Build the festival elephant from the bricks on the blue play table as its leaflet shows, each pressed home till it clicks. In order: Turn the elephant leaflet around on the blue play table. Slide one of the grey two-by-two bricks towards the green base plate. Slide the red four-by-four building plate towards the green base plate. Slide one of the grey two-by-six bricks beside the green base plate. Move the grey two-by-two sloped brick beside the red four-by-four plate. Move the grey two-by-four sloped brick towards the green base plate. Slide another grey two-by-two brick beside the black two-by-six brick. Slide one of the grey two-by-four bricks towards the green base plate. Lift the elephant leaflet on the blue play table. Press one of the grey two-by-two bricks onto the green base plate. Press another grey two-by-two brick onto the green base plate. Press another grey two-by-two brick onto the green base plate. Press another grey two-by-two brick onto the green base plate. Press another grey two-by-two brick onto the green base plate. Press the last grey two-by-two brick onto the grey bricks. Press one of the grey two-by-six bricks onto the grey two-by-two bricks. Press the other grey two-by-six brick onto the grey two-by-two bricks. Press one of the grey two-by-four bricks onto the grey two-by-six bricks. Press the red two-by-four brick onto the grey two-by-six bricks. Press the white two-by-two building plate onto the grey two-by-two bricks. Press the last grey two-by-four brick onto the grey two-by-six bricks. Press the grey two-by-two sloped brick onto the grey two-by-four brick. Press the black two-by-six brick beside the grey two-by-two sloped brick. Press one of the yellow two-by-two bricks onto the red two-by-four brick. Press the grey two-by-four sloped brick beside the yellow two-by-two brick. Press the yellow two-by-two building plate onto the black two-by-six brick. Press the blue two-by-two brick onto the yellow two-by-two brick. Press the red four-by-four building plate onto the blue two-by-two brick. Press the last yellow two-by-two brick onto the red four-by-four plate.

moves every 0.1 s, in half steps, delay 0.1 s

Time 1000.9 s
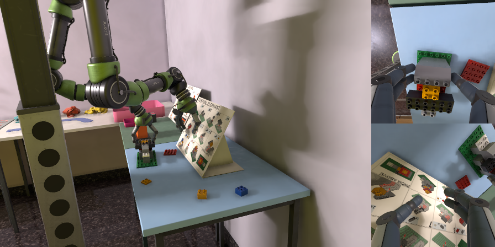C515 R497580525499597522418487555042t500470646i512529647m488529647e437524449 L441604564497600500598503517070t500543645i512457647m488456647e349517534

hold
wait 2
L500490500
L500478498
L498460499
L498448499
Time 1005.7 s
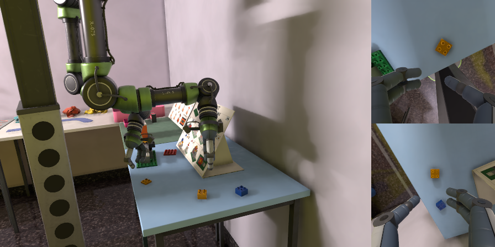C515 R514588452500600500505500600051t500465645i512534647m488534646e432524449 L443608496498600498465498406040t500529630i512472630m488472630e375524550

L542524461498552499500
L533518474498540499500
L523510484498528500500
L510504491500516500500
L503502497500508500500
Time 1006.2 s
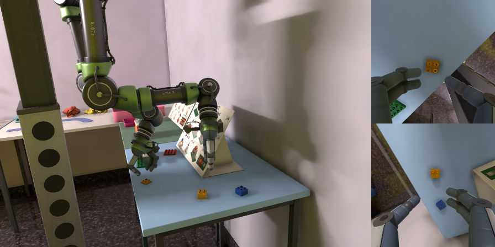C515 R515588452500600500505500600051t500465645i512534647m488534646e432524449 L451613488498600498436497423040t500529630i512472630m488472630e392523541

hold
hold
hold
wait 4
R496498501 L497500503
hold
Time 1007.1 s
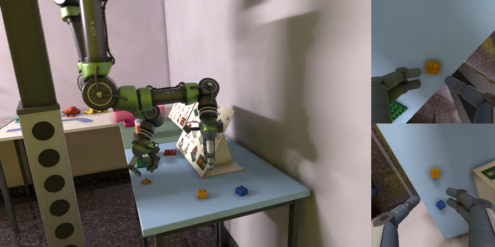C515 R514588452500600500505500600051t500465645i512534647m488534646e432524449 L451613488498600498434497425040t500529630i512472630m488472630e394523540

hold
L496500501
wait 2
L500520498t500494499i500505500m500505500
L501540496
L501550496t500495500i500505500m500505500
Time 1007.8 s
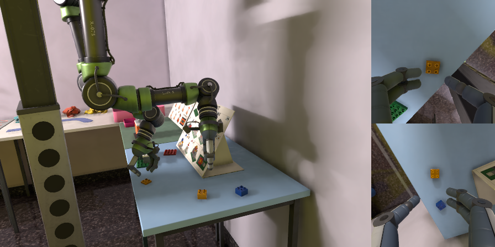C515 R514588452500600500505500600051t500465645i512534647m488534646e432524449 L451614489498600498434497425038t500528630i512473630m488473630e394523540

L500542498t500495500i500505500m500505500
L498524500t500495500i500505500m500505500
L498510500t500495500i500505500m500505500
Lt500495500i500505500m500505500
Lt500495500i500504500m500504500
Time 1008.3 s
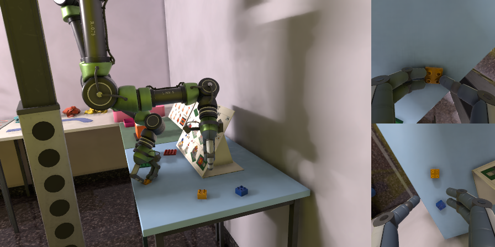C515 R514588452500600500505500600051t500465645i512534647m488534646e432524449 L451622488498600498434497425021t500519629i512481630m488481630e398522537

Lt500501500i500502501m500504501
Lt500498499i500501500m500501500
Lt500495497i500502499m500502499
Lt500492495i500504498m500503498
Lt500491495m500504498
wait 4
L498492500
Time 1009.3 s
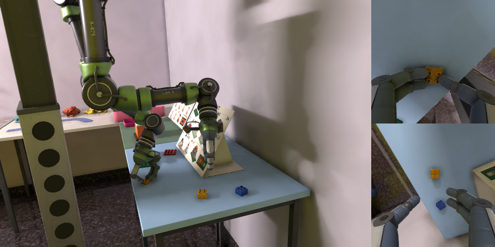C515 R514588452500600500505500600051t500465645i512534647m488534646e432524449 L451622488498600498434497425018t500518630i512483630m488483630e398522537

L498480500
L498462500
L499446502500498500500
L496436511502490500500
L494430528502480500500
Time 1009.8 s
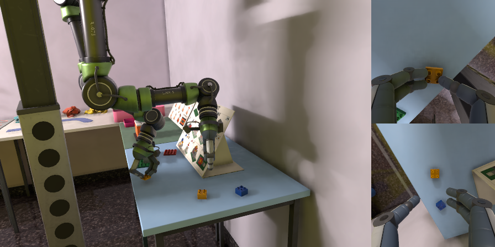C515 R514588452500600500505500600051t500465645i512534647m488534646e432524449 L451614488498600498436497424018t500518630i512483630m488483631e394523540

L490420556502468500500
L487414583500458500500
L483416611500452500500
L481426630502450500500
L479442640502450500500
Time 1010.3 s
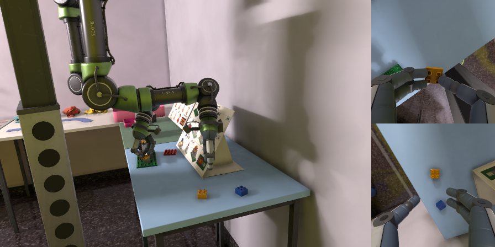C515 R514588452500600500505500600051t500465645i512534647m488534646e432524449 L449598503498600497457497410018t500518630i512483630m488483631e380524547

L480456644502450500500
L479472647502450500500
L480486642502452500500
L481500628502454500500
L484510608504456499500
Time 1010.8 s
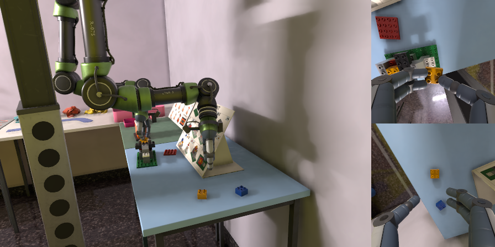C515 R514587452500600500505500600051t500465645i512534647m488534646e432524449 L445590537500600497496497400018t500518630i512483630m488483631e362522543

L489516583504462499500
L493518559504470499500
L495514532502482500500t500493496i500505498m500506497
hold
L497502503
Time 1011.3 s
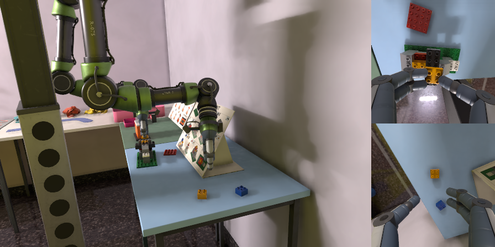C515 R514588452500600500505500600051t500465645i512534647m488534646e432524449 L444593549500600498516498401018t500518630i512483630m488483631e361521538

L498500500
hold
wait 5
L494512499500498500500
L491526498502496500500
L491534498
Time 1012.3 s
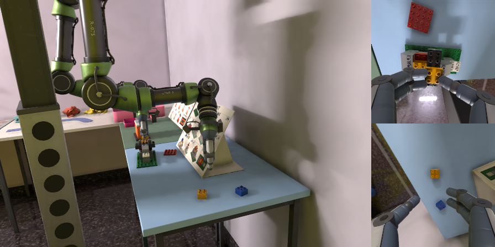C515 R514588452500600500505500600051t500465645i512534647m488534646e432524449 L443594549500600498517498401018t500518630i512483630m488483631e361521538

L494530499
L498522500
L498516500
L500508498500500498500
hold
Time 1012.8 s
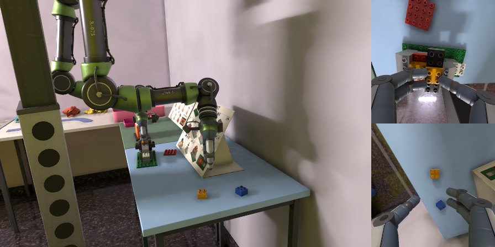C515 R514587452500600500505500600051t500465645i512534647m488534646e432524449 L443600549501600499518499402018t500518630i512483630m488483631e361521538

L498500499
hold
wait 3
L498508499
L496514499
L496520499
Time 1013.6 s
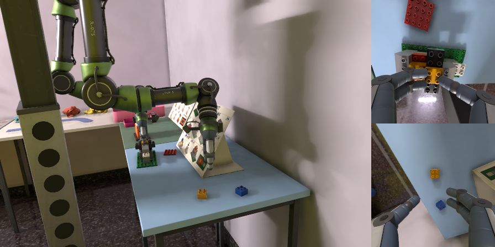C515 R514587452500600500505500600051t500465645i512534647m488534646e432524449 L443600549501600499518499402018t500518629i512483630m488483630e361521538

L496522499
L496522499
hold
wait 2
L496508501t500496499i500503500m500503500
L498498500t500500501i500501500m500501500
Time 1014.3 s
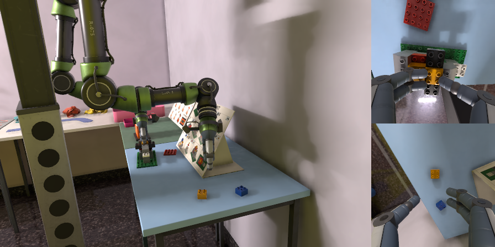C515 R514588452500600500505500600051t500465645i512534647m488534646e432524449 L443601549502600499518498402019t500518628i512483629m488482628e361521538

L498496500t500501500i500499500m500499500
L498496499t500503500i500497500m500497500
Lt500504499i500495500m500495500
Lt500506500i500494501m500494501
Lt500505501i500495501m500495501
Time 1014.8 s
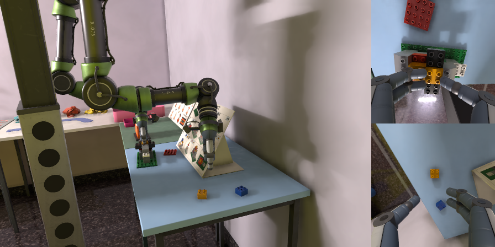C515 R514588452500600500505500600051t500465645i512534647m488534646e432524449 L443601549501600499518499402024t500521628i512480629m488480629e361521538

Lt500504501i500496501m500496501
hold
hold
Li500499501m500499501
R500500500500498500500 L498498500
R509504502500490500500 L498490500
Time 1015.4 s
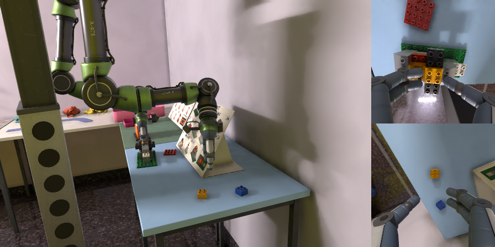C515 R514587452500600500505500600051t500465645i512534647m488534646e432524449 L443601549501600499518499402035t500526629i512475630m488475630e361521538

R521510503500478500500 L498478500
R543522508502466500500 L498462500
R564534512502456501500 L500446502500498500500
R590552516502448500500 L512436516501490498500
R605564519502444500500 L524426533503480493500
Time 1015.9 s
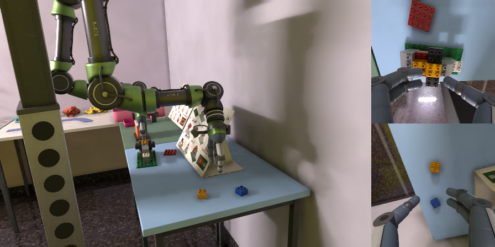C515 R522592454499600501484499599051t500465645i512534647m488534646e436524450 L442594549501600499518499402035t500526629i512474631m488474631e360521537

R599570518502446500500 L534412558504468491500
R581566514502454500500 L534396576504460489500
R556556510501464498500 L526388593506452488500
R536542506501472498500 L512386602507448488500
R515524503 L493388609507446488500
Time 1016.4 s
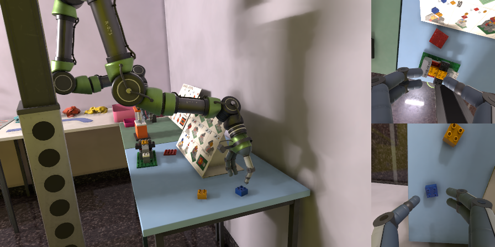C515 R541606457498600501451498587051t500465645i512534647m488534646e452523454 L449573564508600503544499410035t500526629i512474631m488474631e362521534

R504510501 L477394612507446488500
L461402616508446490500
L450410619507446494500
L440418619505446497500
L429426619506446499500
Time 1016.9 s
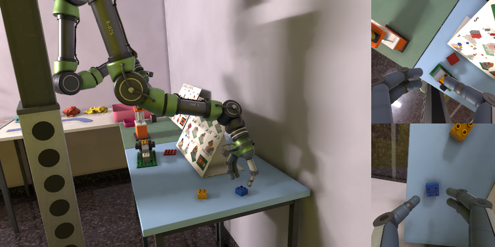C515 R542608457498600502446498584051t500465645i512534647m488534646e454523454 L443552589513598512576498434035t500526629i512474631m488474631e368522530

L421434619504448499500
L413440619502448501500
L408448618500448502500
L404454617500446502500
L400460618500446500500
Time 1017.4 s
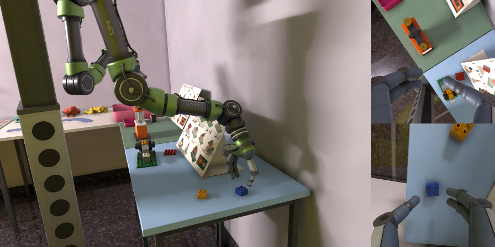C515 R542608457498600502446498584051t500465645i512534647m488534646e454523454 L424537617507598518596498472035t500526629i512474631m488474631e381524540

L396466617500444500500
L394472617502442500500
L392478618500440498500
L392486618495436497500
L396492617489434496500
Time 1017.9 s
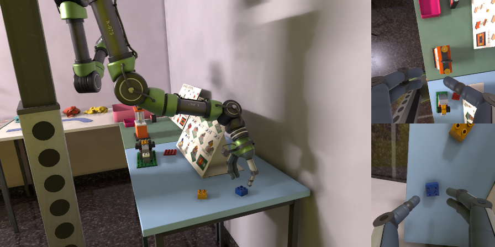C515 R542608458498600502446498584051t500465645i512534647m488534646e454523454 L404531639502598518599496511035t500526629i512474631m488474631e383524553

L410500605483436496500
L429506591476442495500
L452508567476454495500
L470508546481464496500
L485504524487480499500
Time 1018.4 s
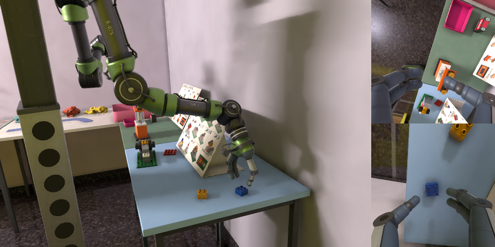C515 R542608458498600502446498584051t500465645i512534647m488534646e454523454 L387532659500600503586498551035t500526629i512474631m488474631e380520573

hold
hold
hold
hold
hold
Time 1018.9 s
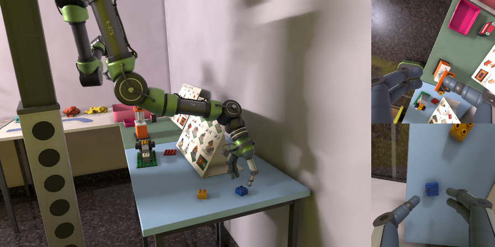C515 R542608458498600502446498584051t500465645i512534647m488534646e454523454 L386532661500600499582500557035t500526629i512474631m488474631e379519577

hold
R500500498
R501500496 L499498496
hold
hold
R500500498
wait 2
R497522497t500505500i500495500m500495500
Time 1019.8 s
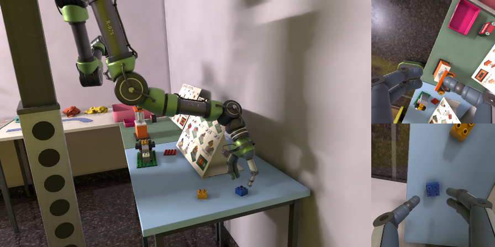C515 R542608457498600502446498584051t500465645i512534647m488534646e454523454 L386532661500600499582500557035t500526629i512474631m488474631e379519577

R497544497502498500500
R497554495t500505500i500495500m500495500
R497544497t500505500i500495500m500495500
R497526497t500505500i500495500m500495500
Rt500505500i500495500m500495500
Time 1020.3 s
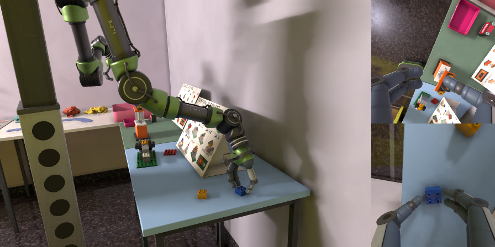C515 R542617457498600502446497584037t500473646i512527647m488527647e458522455 L386532661500600499582500557035t500526629i512474631m488474631e379519577

Rt500505500i500495500m500495500
Rt500505500i500495500m500495500
Rt500505500i500495500m500495500
Rt500501500i500499500m500499500
Rt500510496i500493497m500493497
Rt500520492i500485495m500485495
